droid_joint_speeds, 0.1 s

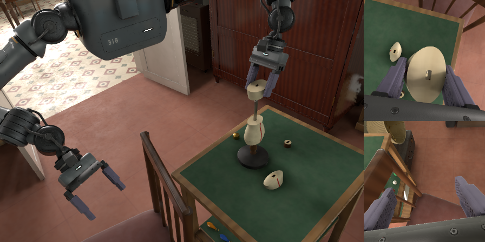R joints 16 68 -24 118 -43 -23 -98, 531 -304 230, 67 30 -68, 41 -91 0, 94. L joints 114 61 -114 111 -58 22 -112, 487 234 318, 10 -44 -89, -97 -22 0, 56. Torso joints 471. Base. Camera 1032 -280 820, -71 31 -63, 49 86 -12

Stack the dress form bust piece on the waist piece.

[0.00, 0.00, 0.00, 0.00, 0.00, 0.00, 0.00, 0.00, -0.08, 0.00, -0.02, 0.00, 0.06, -0.06, -0.02, 0.54, 0.000, 0.000, 0.000, 0.00]
